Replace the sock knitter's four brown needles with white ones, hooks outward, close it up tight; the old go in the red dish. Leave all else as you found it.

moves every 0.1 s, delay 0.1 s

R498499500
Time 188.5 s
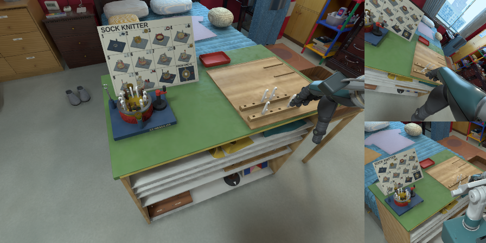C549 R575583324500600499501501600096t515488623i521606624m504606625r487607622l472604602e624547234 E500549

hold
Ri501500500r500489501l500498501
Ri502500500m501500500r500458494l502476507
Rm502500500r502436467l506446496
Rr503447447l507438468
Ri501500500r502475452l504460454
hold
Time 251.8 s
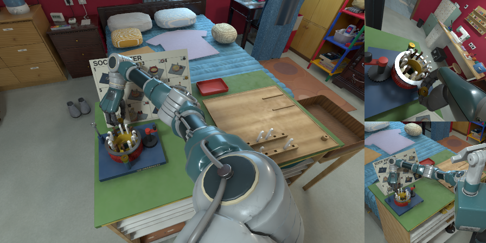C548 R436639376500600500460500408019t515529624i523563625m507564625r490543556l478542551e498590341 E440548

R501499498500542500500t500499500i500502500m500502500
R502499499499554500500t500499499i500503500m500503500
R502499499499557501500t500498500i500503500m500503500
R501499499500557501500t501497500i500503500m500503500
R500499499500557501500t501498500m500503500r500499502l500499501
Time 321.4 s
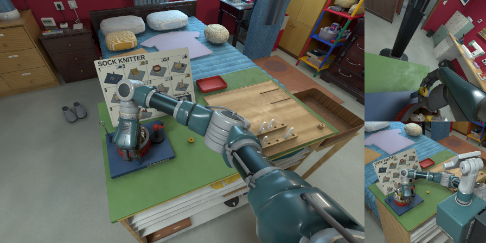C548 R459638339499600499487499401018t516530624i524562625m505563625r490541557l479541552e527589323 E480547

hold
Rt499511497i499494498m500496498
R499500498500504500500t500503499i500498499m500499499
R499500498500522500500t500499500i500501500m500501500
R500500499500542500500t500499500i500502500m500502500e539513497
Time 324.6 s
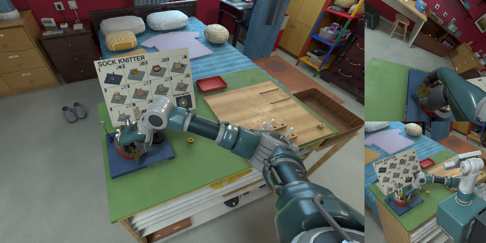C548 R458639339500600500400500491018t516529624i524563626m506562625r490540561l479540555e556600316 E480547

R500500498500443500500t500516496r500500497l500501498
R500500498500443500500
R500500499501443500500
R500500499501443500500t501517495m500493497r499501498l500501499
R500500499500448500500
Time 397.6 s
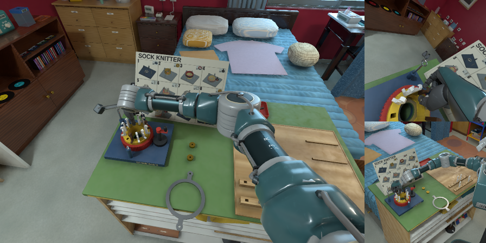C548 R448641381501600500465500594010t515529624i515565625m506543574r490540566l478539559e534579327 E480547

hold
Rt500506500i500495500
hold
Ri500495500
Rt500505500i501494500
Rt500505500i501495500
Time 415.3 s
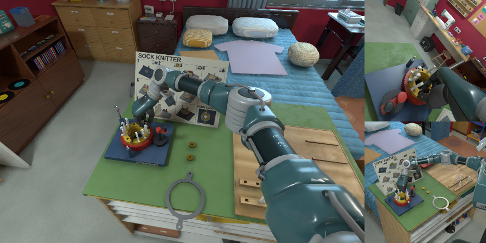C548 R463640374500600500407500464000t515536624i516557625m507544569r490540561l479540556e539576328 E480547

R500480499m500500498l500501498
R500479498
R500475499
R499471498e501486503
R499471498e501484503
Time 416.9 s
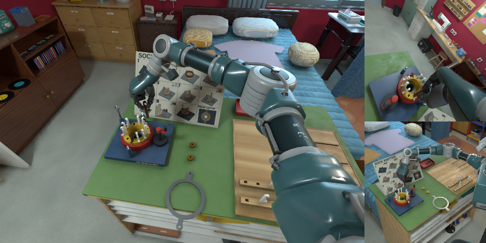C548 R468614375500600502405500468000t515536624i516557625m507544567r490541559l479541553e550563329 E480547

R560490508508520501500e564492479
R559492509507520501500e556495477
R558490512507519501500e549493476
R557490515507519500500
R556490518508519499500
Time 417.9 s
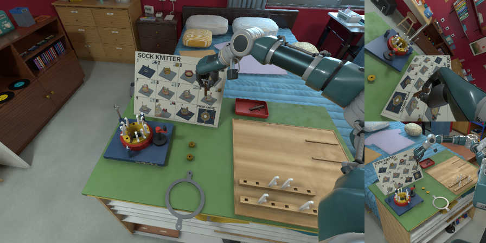C548 R528602393511596526407500538000t515536624i516557625m507544567r490541559l479541553e595556307 E480547

R554496523507519496500e512498488
R554502523507519495500
R554507522507520495500
R553515521506520495500
R551520520506520494500
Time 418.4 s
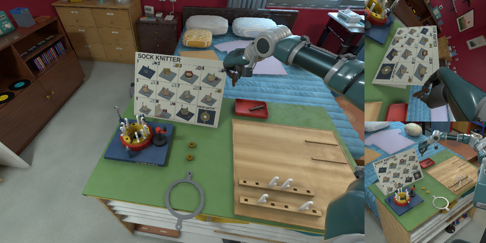C548 R554602404526592530423500564000t515536624i516557625m507544567r490541559l479541553e599556303 E480547

R549527519505520494500
R546533518505520493500
R543539517505519493500e489509512
R539542515504519493500
R536544513504519493500
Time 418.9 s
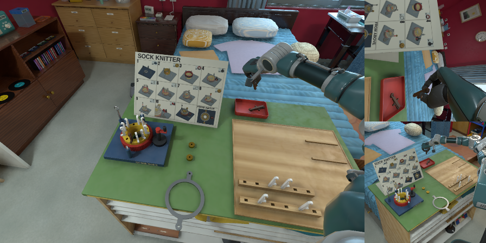C548 R579617414544586526450500586000t515536624i516557625m507544567r490541559l479541553e598559305 E480547

R532543512503518493500
R525536509502515494500
R518526506502511495500
R509514502
hold
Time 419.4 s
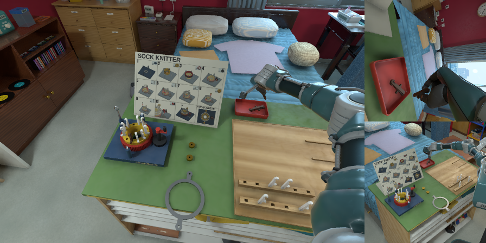C548 R596636419559579514476500597000t515536624i516557625m507544567r490541559l479541553e588568312 E480547

hold
hold
hold
R498509499
R499519499
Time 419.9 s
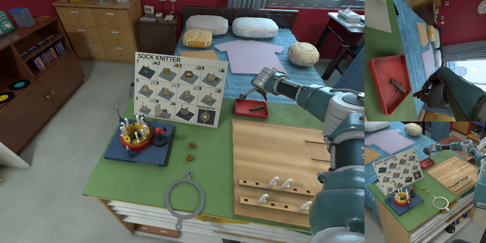C548 R596637420560579515476500597000t515536624i516557625m507544567r490541559l479541553e587569313 E480547

R499524499
R499521499500501499500
R498519499
R498518498
R497515497
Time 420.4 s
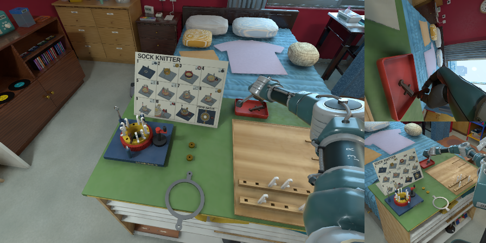C548 R596648420560579514477500597000t515536624i516557625m507544567r490541559l479541553e582575315 E480547

R496513496
R493511497
R492510496
R491509496
R492509496e492504504
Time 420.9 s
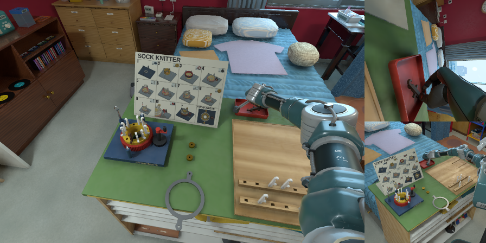C548 R594654420560578514477500597000t515536624i516557625m507544567r490541559l479541553e580578315 E480547

R493510497
R494510497
R496506497
R498503497500500501500
hold
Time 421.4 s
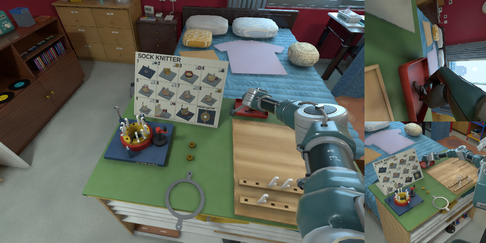C548 R592658419561578514477500597000t514537624i516557625m507544567r490541559l479541553e578579317 E480547

hold
Rt502504499i501495499r500501499
Rt500501500i500498500r500501500
Rt500499500i500501500r500499500
Rt500498500r500499500
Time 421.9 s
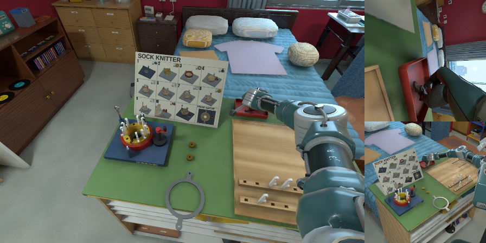C548 R592658419560579514477500597000t513536624i516558626m507544567r490542559l479541553e578579317 E480547

Rt501498500i500502499
Rt501498500i500502500
Rt501494500i499506500m500500501r500500501l500500501
Rt501494500i499507500m500499503r500500503l500499503
Ri499505500m500500505r500500504l500499504
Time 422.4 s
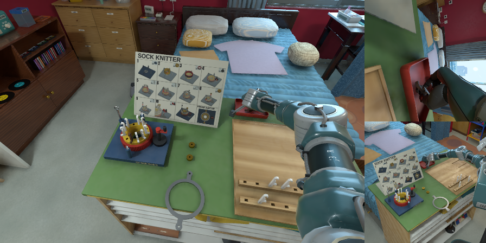C548 R591659419560579514477500597007t514532624i515563625m507544567r490541560l479541554e577579316 E480547

Ri500502500m499500505r500500504l500499504
R500496498m499500504r500500504l501499503
R500486498r500500502l500500502
R499474498m500500502r500500502l500500501
R499463497l500500501
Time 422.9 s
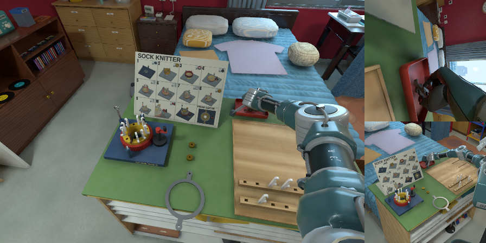C548 R591656419560579514477500597012t514528624i515566625m506543573r490540565l479539559e580577315 E480547

R497458496
R487460487499501501500
R473466476499502503500
R461477465499503506500e521484486
R455485460498504507500e516488488
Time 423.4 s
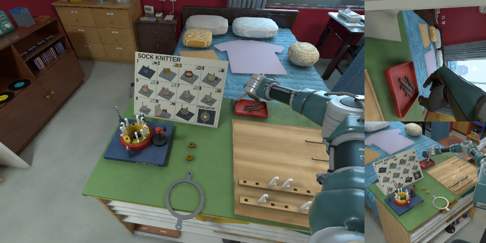C548 R586639415559580513478500598012t514528624i515566625m506543574r490540566l479539560e589569311 E480547

R452491458498505508500e511493491
R450492459498505508500e506497495
R449492461498505508500e501499499
R448491463498505508500e497499503
R446492464498505508500e492501507
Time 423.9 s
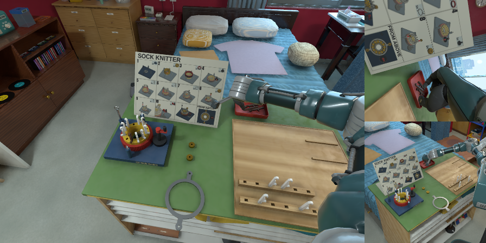C548 R563634395548587508485499599012t514528624i515566625m506543574r490540566l479539560e595565307 E480547

R445492466498505508500e490502509
R444492467498505508500e486502512
R443492469499505507500e482502515
R443491469499505507500
R443491469499505508500
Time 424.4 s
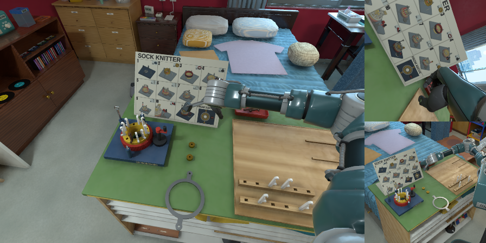C548 R532629378536593503495499600012t514528624i515566625m506543574r490540566l479539560e587566313 E480547

R444491469499505508500
R444492470500504508500e471506517
R443492472500504508500e466504518
R442492474500504508500e462505518
R441491479500505507500e457505518
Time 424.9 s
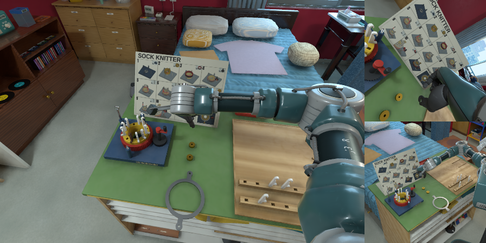C548 R507626365524597500502499600012t514528624i515566625m506543574r490540566l479539560e576568320 E480547

R440491484500505507500
R438491490500505508500
R438492493500504508500
R438492497501504508500e447502508
R438493500501504508500
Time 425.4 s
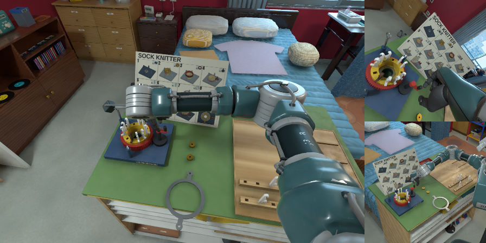C548 R473621358509600499511500599012t514528624i515566625m506543574r490540566l479539560e547571329 E480547

R442499501501504507500
R451507501501503506500
R471517500501502503500
R489522500
R499517499
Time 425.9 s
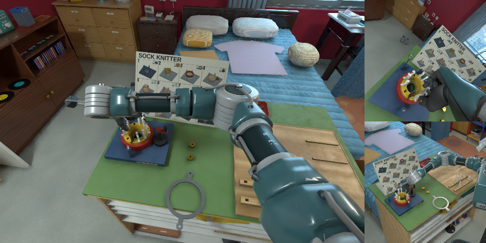C548 R451625359501600500516500599012t514528624i515566625m506543574r490540566l479539560e530575328 E480547

R501507499
hold
hold
hold
R499508500
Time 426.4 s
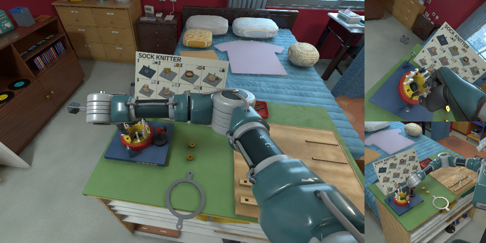C548 R451628359500600500516500599012t514528624i515566625m506543574r490540566l479539560e530576328 E480547

R499516501500500501500
R499521500e500507498
R500520500
R500519499
R499518498
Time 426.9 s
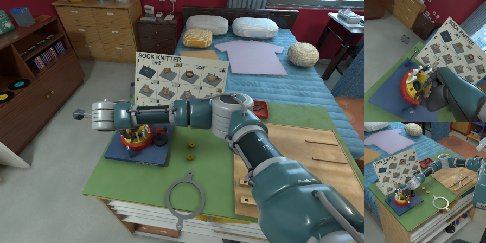C548 R450636359500600500516500599012t514528624i515566625m506543574r490540566l479539560e530579327 E480547

R499511498
hold
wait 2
Rt501504500i500495500
R500500500
Ri500495500
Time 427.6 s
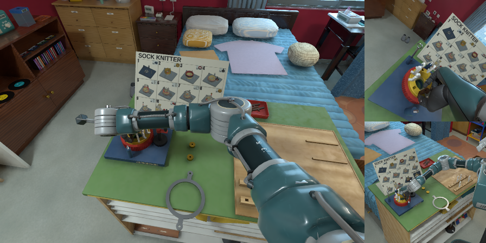C548 R450640359499600500516500599009t515530624i515564625m506543574r490540566l479539560e529582326 E480547

Rt500503500i500495500
Ri501495500
Rt500503501i501495500
Rt500503500i501495500
Rt500504500i500495500
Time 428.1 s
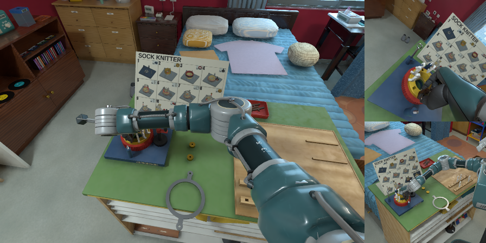C548 R450640360499600500516500599002t515533624i516558626m506543574r490540566l479539560e529582326 E480547

Rt500502499i500497499
Rt501506498i501494497m500500497r500500498l500500498
Rr500500497l501500497
Rt500508498i501493498m500500497
Rm500500497r500500497l501500497
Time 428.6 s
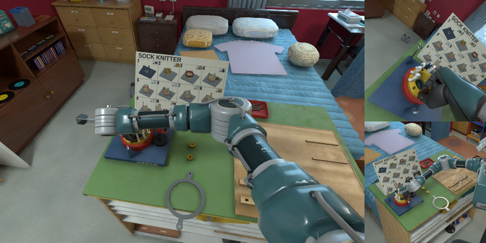C548 R450640360499600500516500599000t515535624i516556625m506543572r490540564l479539557e529582326 E480547

Rm500500497r500500497
hold
R500498499m500500497r499501498l500501498
R500492499
R500485499
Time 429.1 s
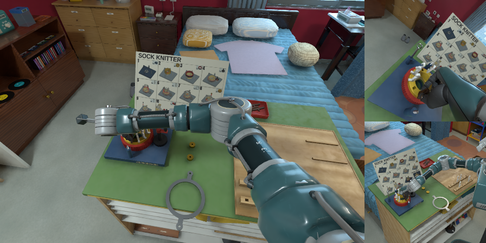C548 R451640360499600500516500599000t515535624i516556626m506544568r490541560l479540554e530581326 E480547

R500480498
R500479498
R499475499
R499471499e500484504
R499471498
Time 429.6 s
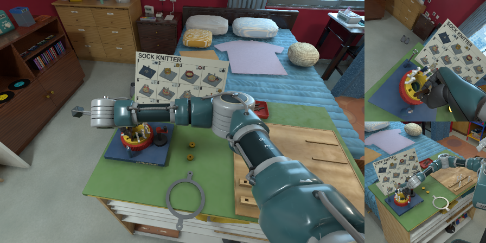C548 R451631360499600500516500599000t515535624i516556626m506544567r490541560l479540554e530578327 E480547

R500475498
R500486499
R499494499
hold
Rt502506499r500501499
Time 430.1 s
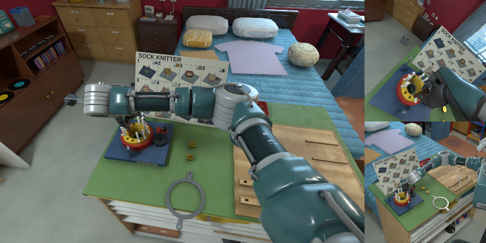C548 R451622359499600500516500599000t514535624i516556626m506544567r490541560l479540554e530573329 E480547

hold
R502492500
R506478501
R519471507500499498500
R535475514500497496500e529482504
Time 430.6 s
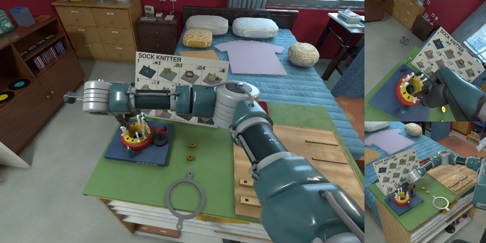C548 R452616360499600500516500599000t515535625i516555626m506544567r490542559l479540554e533570329 E480547

R550484520499496494500
R555489523499496493500
R556493522499496492500
R555492522500496492500
R555492522500496493500e542490492
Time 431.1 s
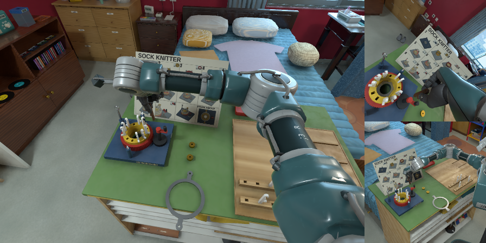C548 R478610371511599499509500600000t515535625i516555626m506544567r490542559l479540554e554565328 E480547

R555492523500496493500e541490490
R555492523500496493500e537491489
R555492522500496492500e534493488
R556491522500496492500e533492487
R556492522500495492500e531494486
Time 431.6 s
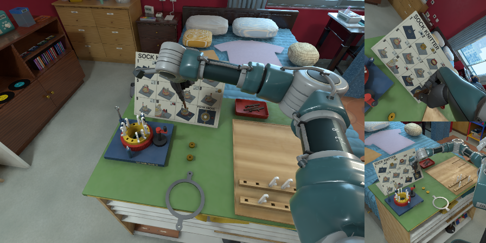C548 R506606382523597499502500600000t515535625i516555626m506544567r490542559l479540554e572560323 E480547

R556491523501496493500e528494486
R555492522501496493500
R555495522501496493500t500507498
R556498522501496493500
R556502522501496493500
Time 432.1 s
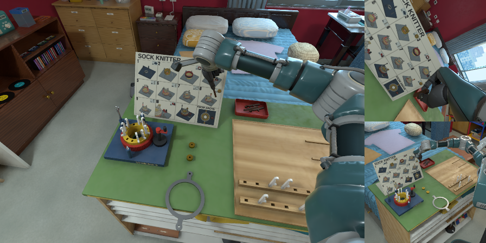C548 R535603394535594502495500600000t515535625i516555626m506544567r490542559l479540554e585558315 E480547

R555507522501496492500
R554512522501496492500e513501490
R553517521501496493500e511503491
R552522520502495493500e509504493
R550528519502495493500
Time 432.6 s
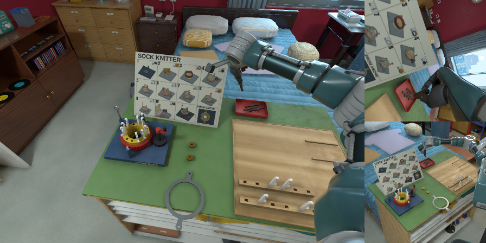C548 R560607405545589505488501599000t515535625i516556626m506544567r490542559l479540554e591559311 E480547

R547533519502496493500
R545537518502496493500
R541539516502496493500
R539540515502496493500
R533536512502496494500
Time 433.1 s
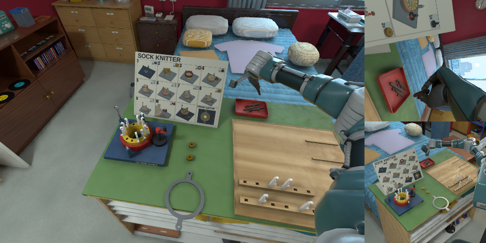C548 R587626416556582511480501598000t515535625i516556626m506544567r490542559l479540554e590566310 E480547

R525528509502497495500
R514517505502498497500
R505507501
hold
hold
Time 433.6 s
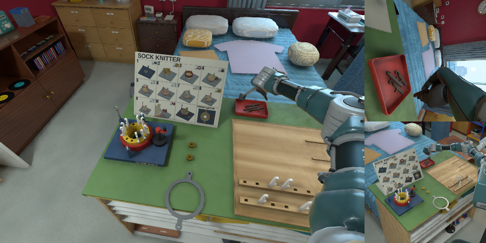C548 R596636420560579514477500597000t515535625i516556626m506544567r490542559l479540554e588570312 E480547

hold
R499509499
R499519500
R499525500
R499522500
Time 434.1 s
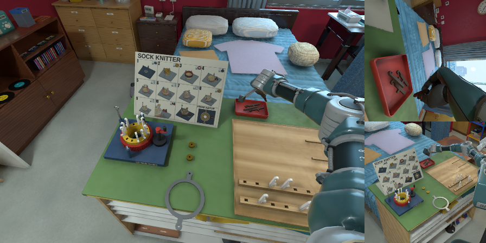C548 R596641420560579515477500597000t515535625i516556626m506544567r490542559l479540554e585573313 E480547

R499519498
R499517498
R497515497e490507504
R495513497
R493511496
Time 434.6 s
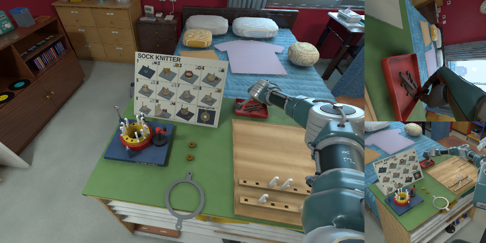C548 R596650420560579515476500597000t515535625i516556626m506544567r490542559l479540554e582577314 E480547

R491510496500500501500
R491509496
R492510497
R493511497
R494510497
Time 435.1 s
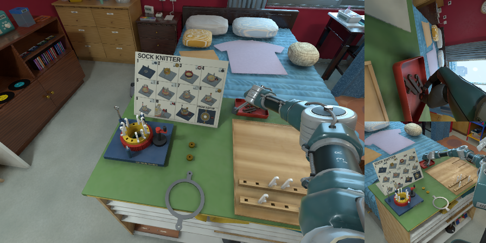C548 R593656419559579515477500597000t515535625i516556626m506544567r490542559l479540554e580579315 E480547

R496506497
hold
hold
Rt501504499i500497499
Rt501500500i500499500
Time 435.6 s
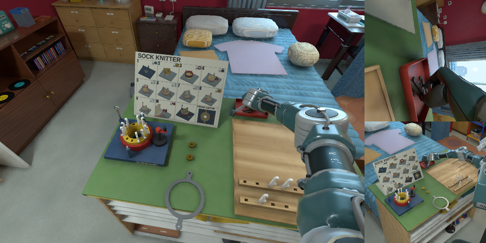C548 R591658419559579515477499597000t514535625i516556626m506544567r490542559l479540554e578581316 E480547

Rt500499500i500501500
Rt500498500i500502500
Rt500498500i500503500
Rt500497500i499504500
Rt501492500i499511500m500500502r500500502l500500502
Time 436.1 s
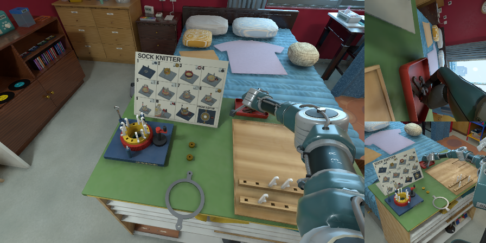C548 R591659419559579515477499597003t514532625i516557625m506544567r490542559l479540554e578581316 E480547

Rt501492499i499512499m500499504r500499505l500499504
Rt502492499i499512499m500498504
Ri499508499m500499504r500498503l500499504
R500493497i499505500r500500502l500500502
R500482497i500502501r500500502
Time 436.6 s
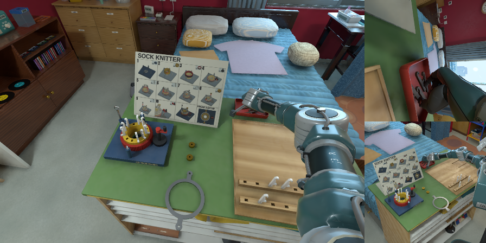C548 R591658419559579515476500597018t515524624i515571624m506542572r490540564l478539559e579581315 E480547

R500469498t501500501i500497501m500501502l501500501
R499461498t500504501i501495501
R499460498i500494500
R499464498t499504500e510482497
R499475498
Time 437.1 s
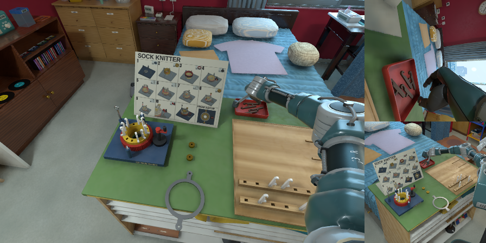C548 R591642419559579515476499597013t515527625i515567625m507543574r490541566l479539560e586572313 E480547

R499487499
hold
hold
hold
R500498498
R500494498e498497501
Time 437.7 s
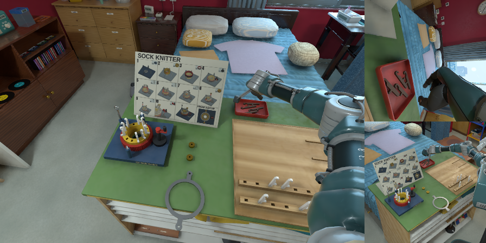C548 R591639419559579515477500597012t515527624i515566625m507543574r490541566l479539560e587570312 E480547

R500487498e497489502
R499479498e497481502
R499473498e498476502
R499470498e499476501
R499471498e499477501
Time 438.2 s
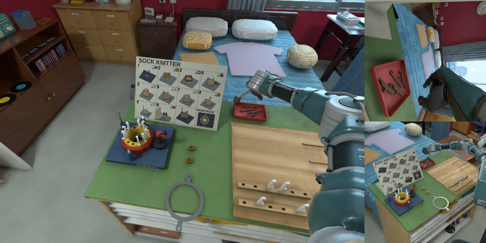C548 R591638419559579515477500597012t515527624i515566625m507543574r490541566l479539560e587568312 E480547

R499474498e498478501
R499476498e497478502
R499475498e497477502
R499478498e496478503
R499485498e495484503
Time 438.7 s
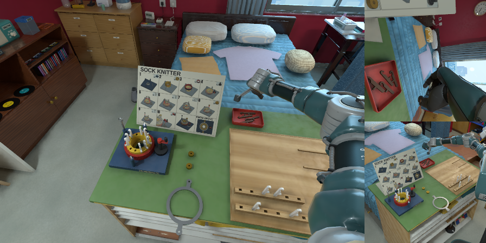C548 R591637419559579515477500597012t515527624i515566625m507543574r490541566l479539560e587568312 E480547

hold
hold
hold
hold
hold
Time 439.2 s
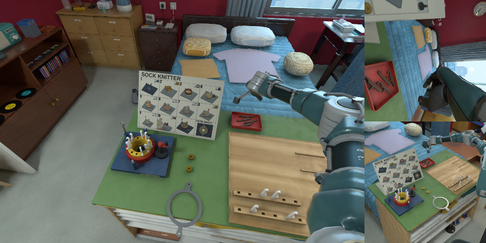C548 R591640419559579515477500597012t515527624i515566625m507543574r490541566l479539560e587571312 E480547

R491492485499495502500t500501500i500499500
R483485471498490505500t501503499i501497499
R476480456498486507500t501505499i501495499m500500498r500500497l500500498
R473480449497484508500t500501500i500499500m500501500r500499500l500500499
R470482444496483509500t500503499i500497499m500501498r500500498l500500498
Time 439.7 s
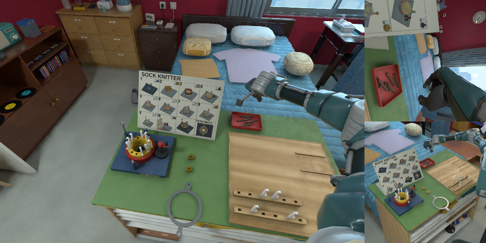C548 R584635407552583521463500593007t515531624i516563624m507543573r490541565l479539559e601565300 E480547

R470486443495482509500t500503500i500497500m500500497r500500497l500501498
R471491441494482509500t500498501i500502501m500500501r500500501l500500501
R472495440493482509500i499503501
R474498439493482509500m500500502r500500502l500500502
R475502439492482508500m500500502r500500501
